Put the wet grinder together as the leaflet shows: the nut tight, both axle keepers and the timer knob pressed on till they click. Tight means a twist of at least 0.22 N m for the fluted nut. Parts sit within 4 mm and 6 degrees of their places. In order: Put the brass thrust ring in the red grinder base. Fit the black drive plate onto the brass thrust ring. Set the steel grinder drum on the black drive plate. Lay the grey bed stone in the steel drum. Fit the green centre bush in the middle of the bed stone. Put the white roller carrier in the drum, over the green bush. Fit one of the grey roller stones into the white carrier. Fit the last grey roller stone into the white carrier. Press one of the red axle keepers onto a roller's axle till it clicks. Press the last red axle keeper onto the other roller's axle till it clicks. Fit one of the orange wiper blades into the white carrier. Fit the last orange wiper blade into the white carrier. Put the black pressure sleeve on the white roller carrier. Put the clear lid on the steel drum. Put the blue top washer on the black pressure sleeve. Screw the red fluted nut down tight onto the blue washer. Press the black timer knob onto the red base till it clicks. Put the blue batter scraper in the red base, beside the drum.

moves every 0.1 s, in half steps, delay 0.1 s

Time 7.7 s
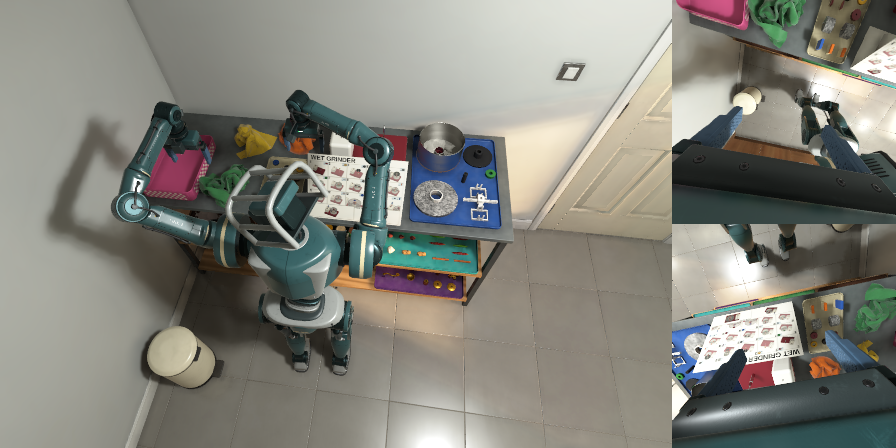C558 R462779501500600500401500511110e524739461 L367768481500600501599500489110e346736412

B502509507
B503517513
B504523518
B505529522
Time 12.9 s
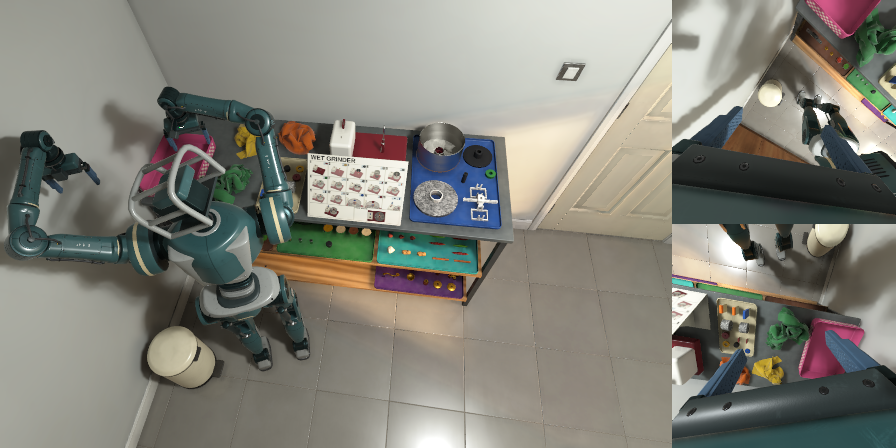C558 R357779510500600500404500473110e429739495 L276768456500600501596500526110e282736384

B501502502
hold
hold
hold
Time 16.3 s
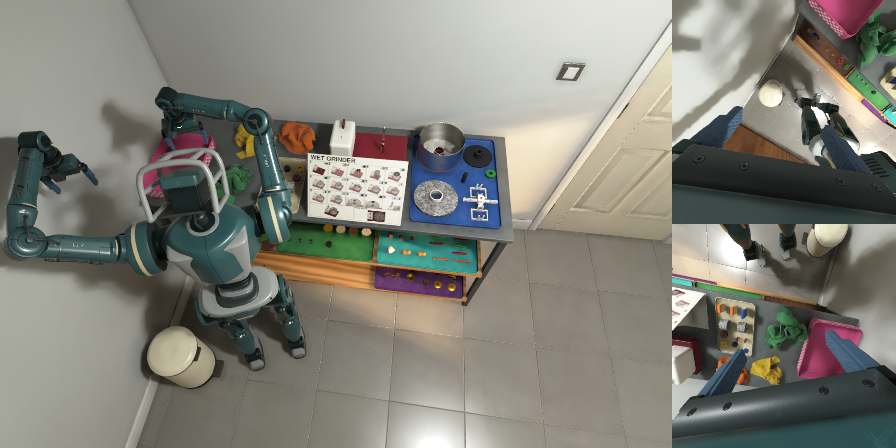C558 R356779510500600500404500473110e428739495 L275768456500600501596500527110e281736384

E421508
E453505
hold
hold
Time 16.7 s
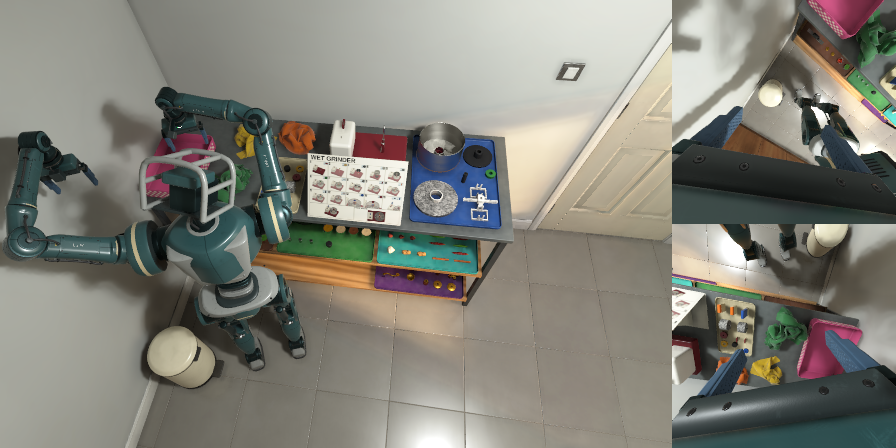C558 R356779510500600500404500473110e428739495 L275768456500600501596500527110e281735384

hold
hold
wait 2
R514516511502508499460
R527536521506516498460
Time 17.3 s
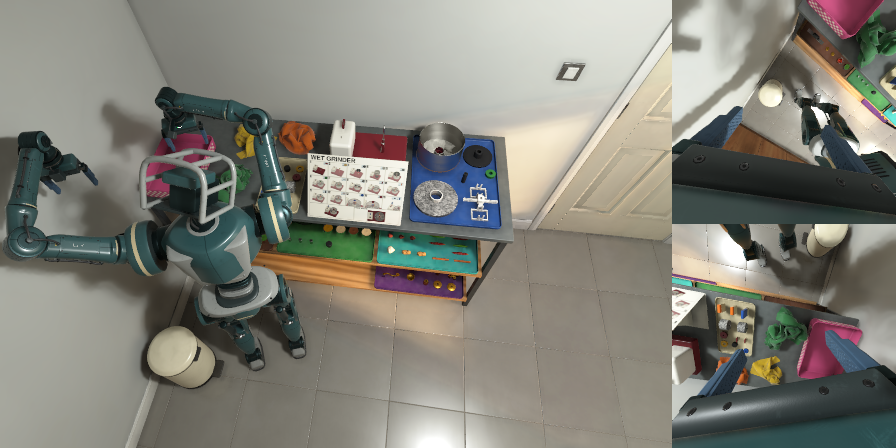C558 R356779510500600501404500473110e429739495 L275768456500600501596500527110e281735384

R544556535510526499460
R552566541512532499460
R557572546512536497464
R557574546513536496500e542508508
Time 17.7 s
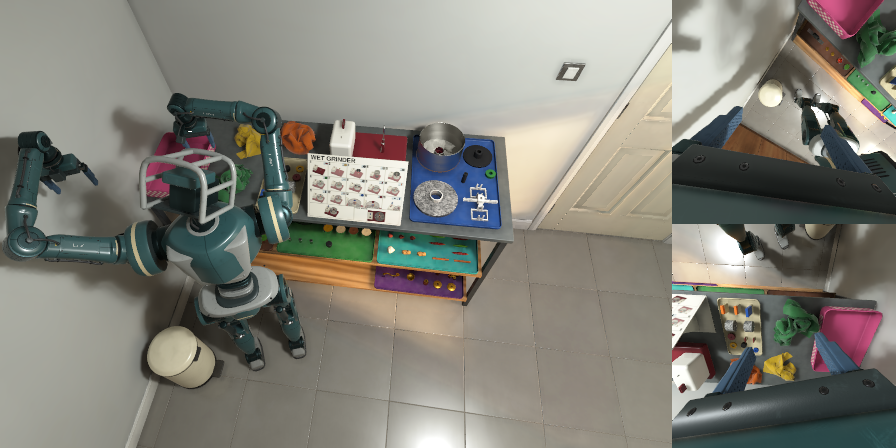C558 R364789516501600507401502490079e436741498 L275768456500600501596500527110e281736384

R557574546514534498500e539506505
R559572543514534498500
R559572545512536497500
R559574545513536496500
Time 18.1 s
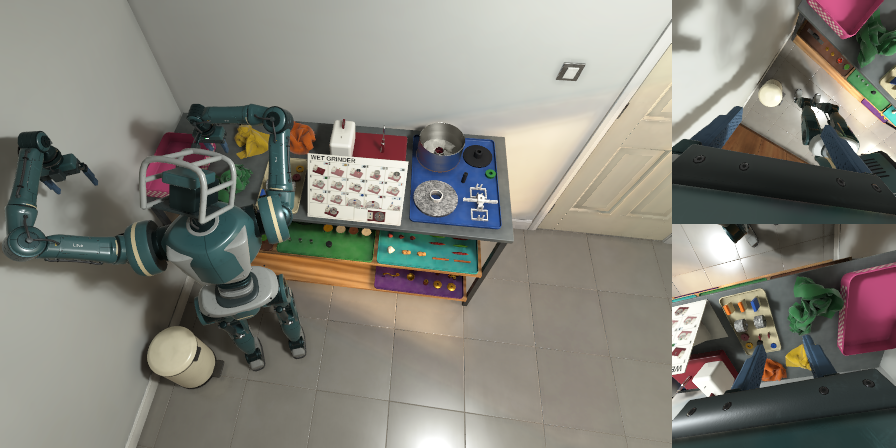C558 R376805525506599515401503515052e445743499 L275768456500600501596500527110e281735384

R559574545514536498500
R559572543514534498500
R559572545513536496500
R559572543513536496500e516534520
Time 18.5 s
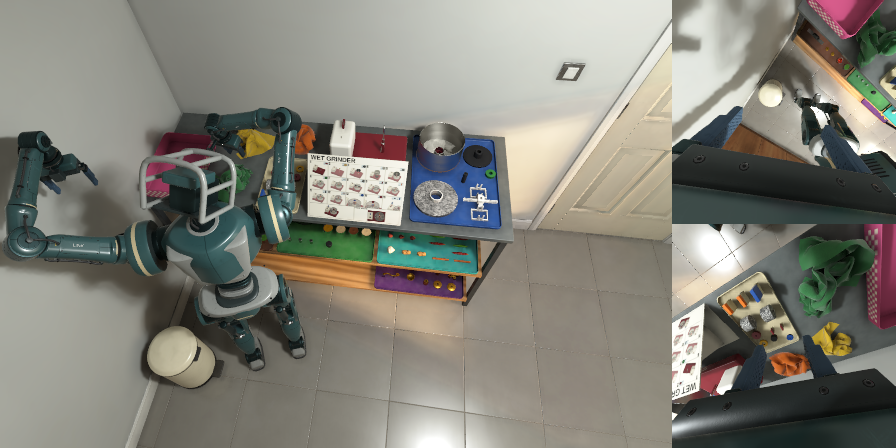C558 R389822536514596523410502544052e451748503 L275768456500600501596500527110e281735384

R559572543511534495500e522552527
R559574543510534493500e521562529
R561574543510536491500e515566529
R560570541507536489500e505560526
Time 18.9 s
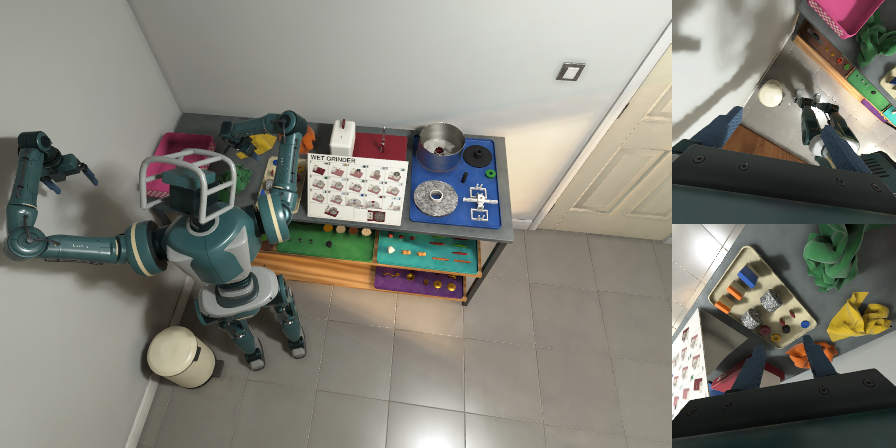C558 R400835544522594525422502563052e454757507 L275768456500600501596500527110e281736384

R560572541507534488500e507570525
R560572541507534488500e502564520
R562574540507534488500e501570518
R560572541507534488500e492568517
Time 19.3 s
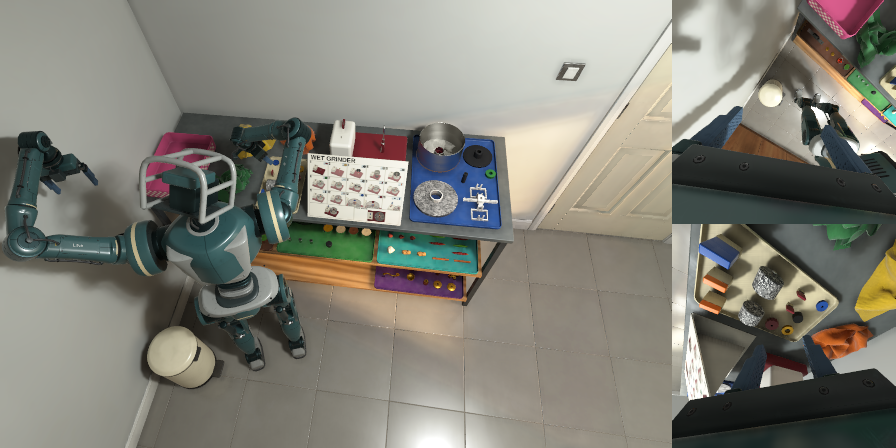C558 R414852554538590522444504583052e455774513 L275768456500600501596500527110e281735384

R560572541507536488500e489566514
R558570541509534487500e484568511
R559572539509534487500e481572508 Le500502500
R558572539507534488500
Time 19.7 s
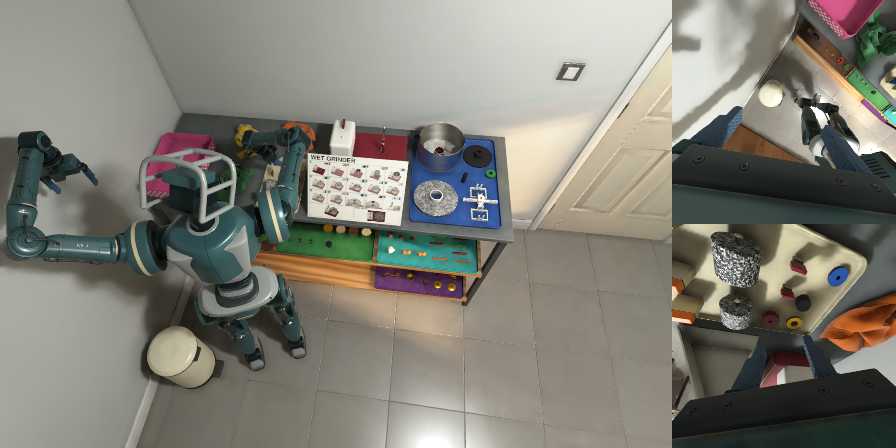C558 R425866562549586515464504593052e453784515 L275768456500600501596500527110e281735384

R558570539507534489500
R555568538507534489500
R545556533505528490500
R532542524504520493500
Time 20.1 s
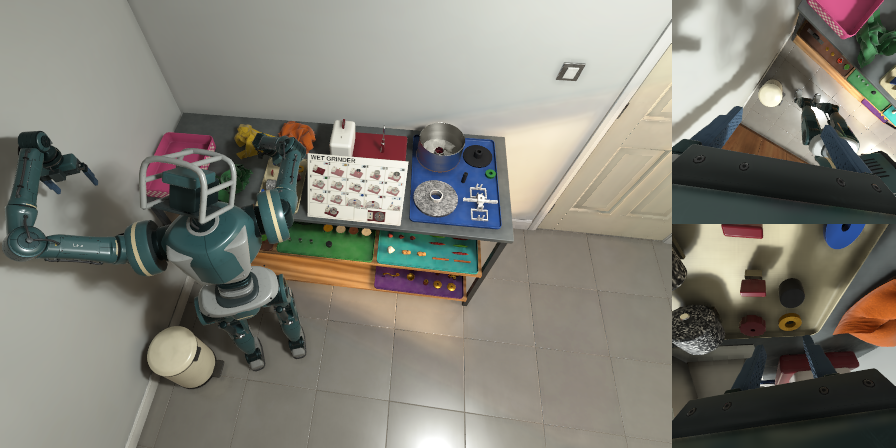C558 R438880569559581505489502599052e446799515 L275768456500600501596500527110e281736384

R514522513
R504506505
hold
hold
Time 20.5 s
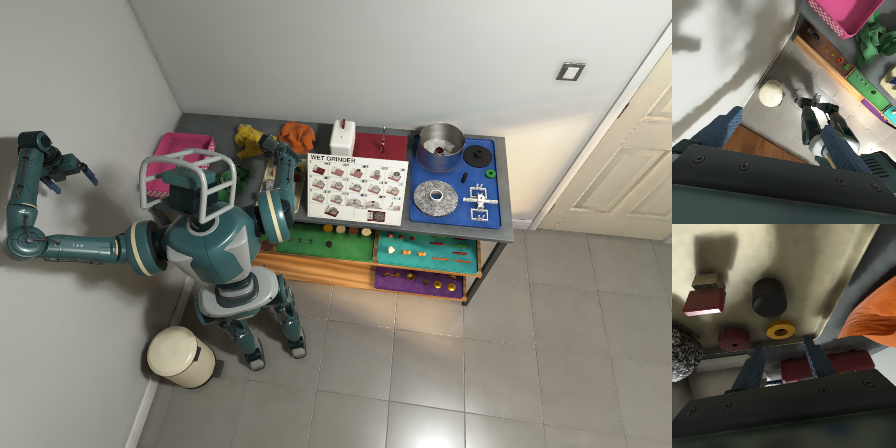C558 R442886572561579500499501600052e440807514 L275768456500600501596500527110e281736384

R502510499502500499500
R504520499
R504526499
R501522502
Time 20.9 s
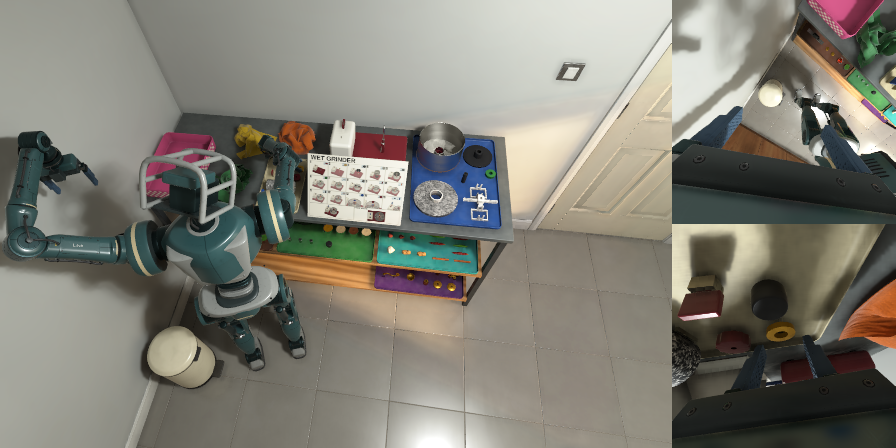C558 R443888572562579501499500600052e440808514 L275768456500600501596500527110e281736384

R498514501
hold
R500500500
R500500500500500500460
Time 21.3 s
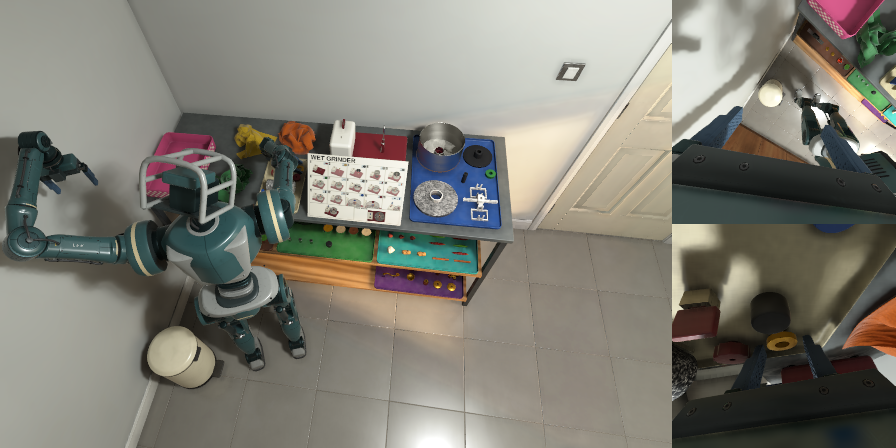C558 R443891572562579501499500600052e438811513 L275768456500600501596500527110e281736384

R500500500500500500460
R500500500500500500460
R500500500500500500460
hold
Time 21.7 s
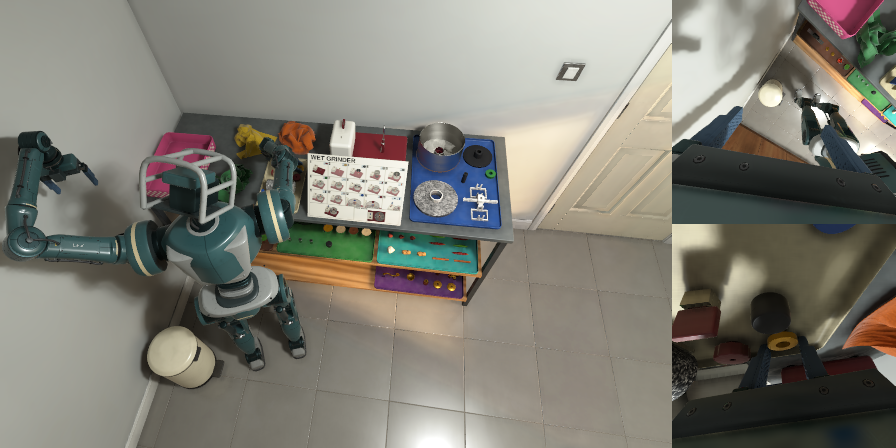C558 R443891572562579501499500600039e438811513 L275768456500600501596500527110e281736384

hold
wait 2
R500480500
R500458500
R496444499501504504500
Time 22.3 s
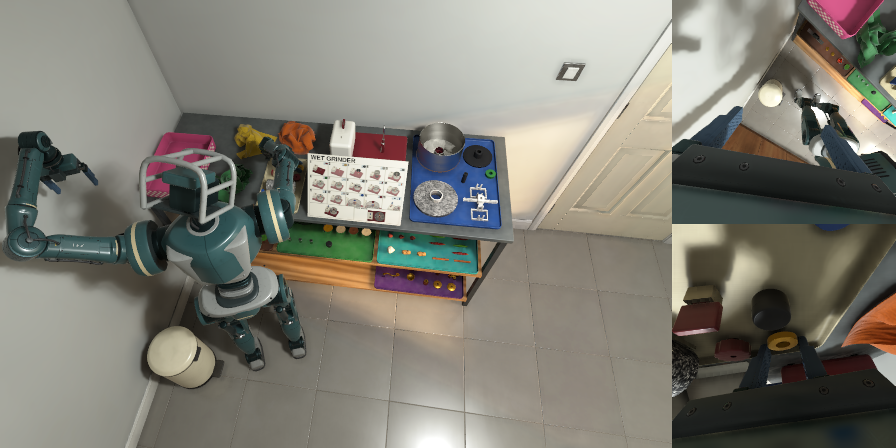C558 R443887572562579501498499600039e440807514 L275768456500600501596500527110e281736384

R490444495503510510500
R480440496505516517500
R471438494507520523500
R467436493507524525500
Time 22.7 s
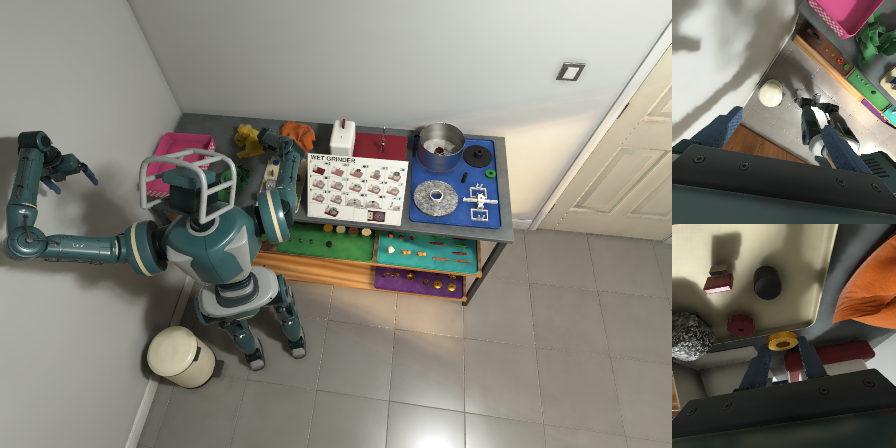C558 R439875571552585499508496600039e448797516 L275768456500600501596500527110e281736384

R466436491507524525500
R466436491508524527500
R467436493506524527500
R465434496506526527500
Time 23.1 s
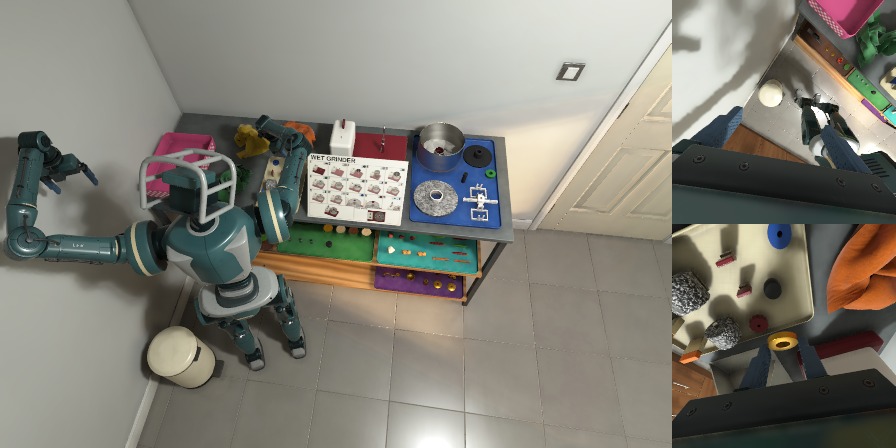C558 R433863570538593497524494597039e454790515 L275768456500600501596500527110e281736384

R465436494507524525500
R465436494507524525500
R465434494508524527500
R465434496508524527500
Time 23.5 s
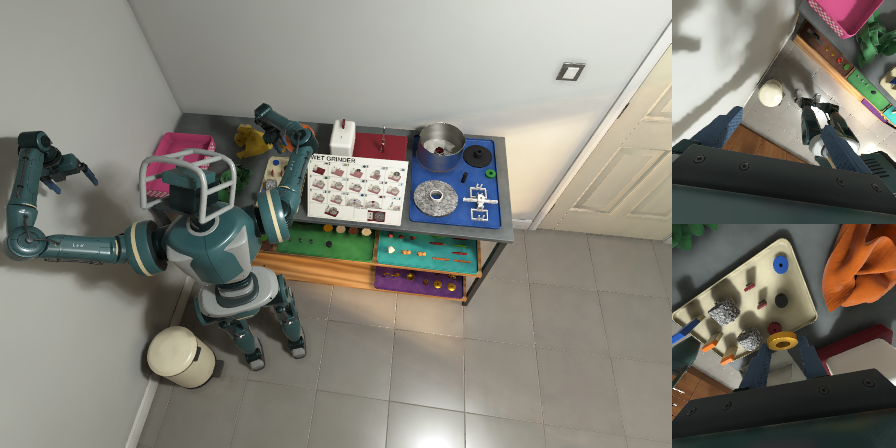C558 R424848569516599497544495590039e462783513 L275768456500600501596500527110e281736384

R467438495507522525500
R472448498506518519500
R480462497505520515500e514480492
R489480499502550508500
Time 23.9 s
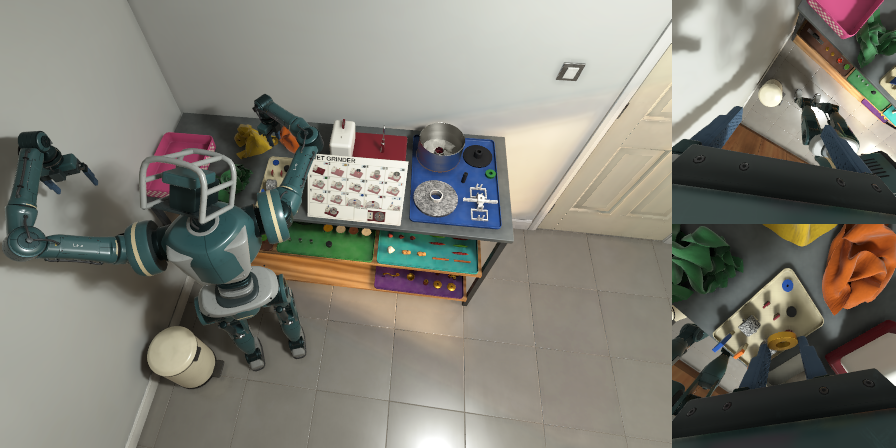C558 R419837568501600501557499582039e467778511 L275768456500600501596500527110e281736384

R496494499501586504500
R500500500500606500500
R500500500500608500500
R500500500500610500500
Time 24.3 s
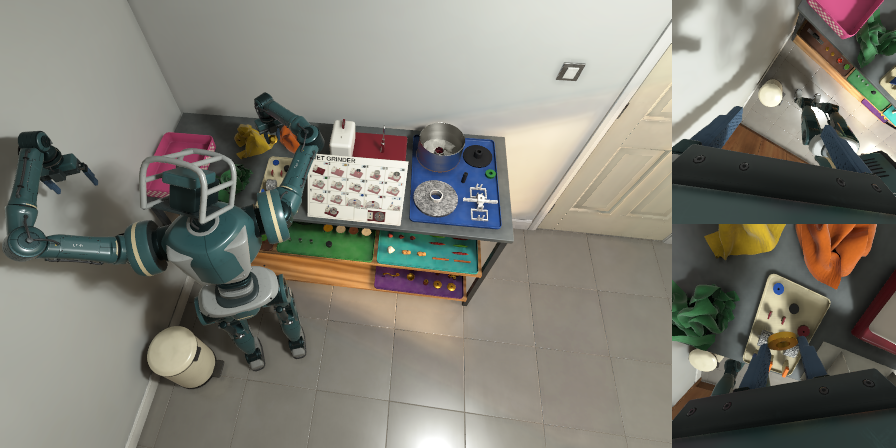C558 R418836568500600500593500537039e467777510 L275768456500600501596500527110e281736384

R500500500500608500500
R500500500502608499500e498488499
R500500500502610499500
R500498500500610500500
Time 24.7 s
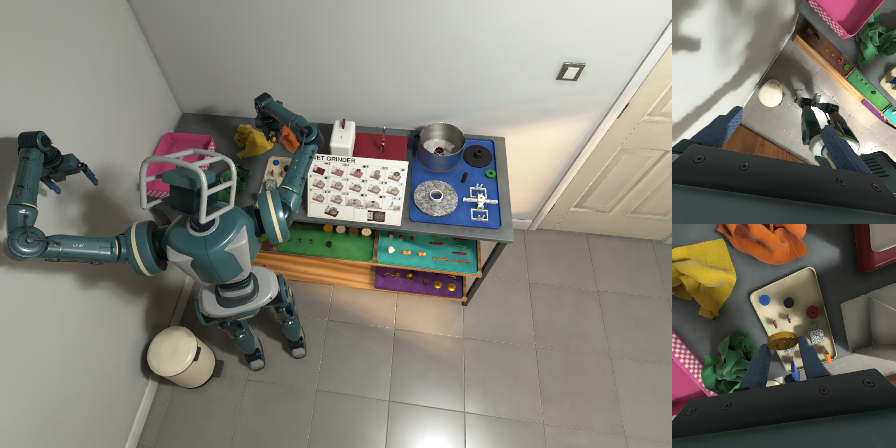C558 R418836568500600501588500452039e467775510 L275768456500600501596500527110e281736384

R500498500500610500500
R500500500500610500500
R500500500500610500500
R500500500500608500500e497486497
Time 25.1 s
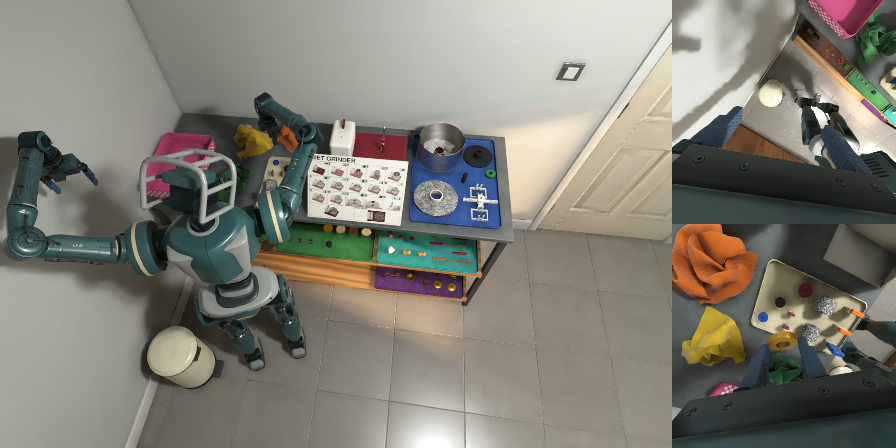C558 R418836568500600500537500407039e466775510 L275768456500600501596500527110e281736384

R500500500500602500500
R500500500500568500500
hold
hold
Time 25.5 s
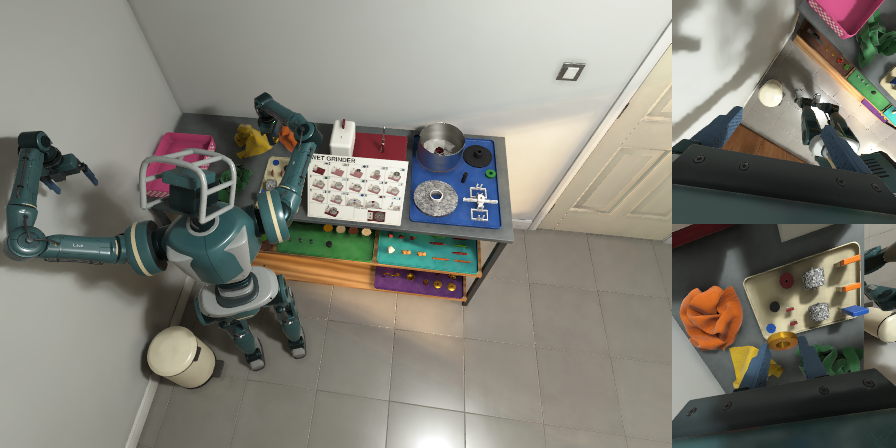C558 R418836568500600500480500402039e465773510 L275768456500600501596500527110e281736384

R500500500500500500500
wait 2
B499498500
B498494501
B496490503
B495486504
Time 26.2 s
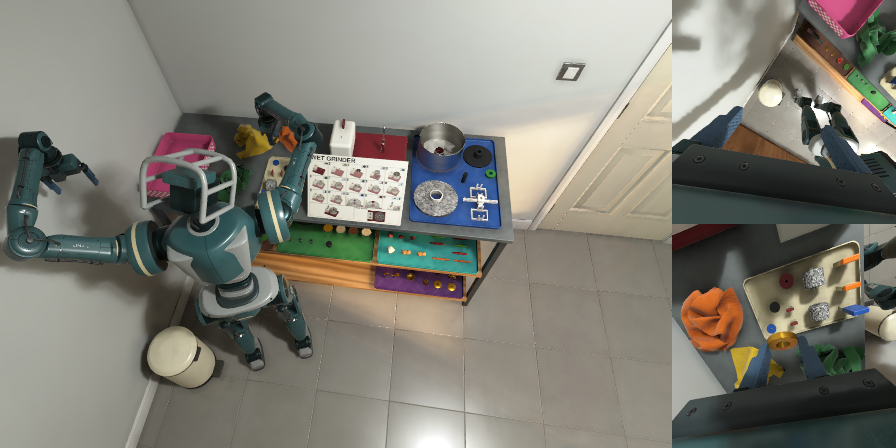C558 R419836568500600500480500402039e467773510 L276768455500600501596500527110e284736384

B493482504
B492477505
B491474506
B490471507
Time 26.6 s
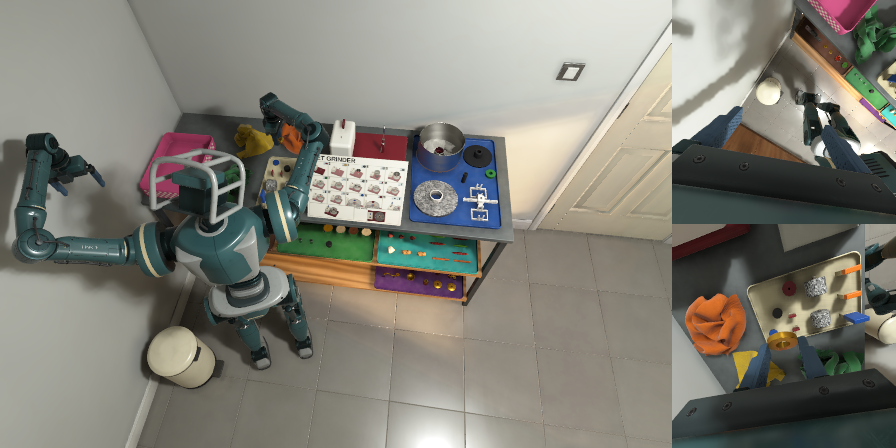C558 R426836567500600500481500402039e475773511 L284768453500600501596500528110e293736381

B489469507
B487466508
R502498499 B487464508
B486461509
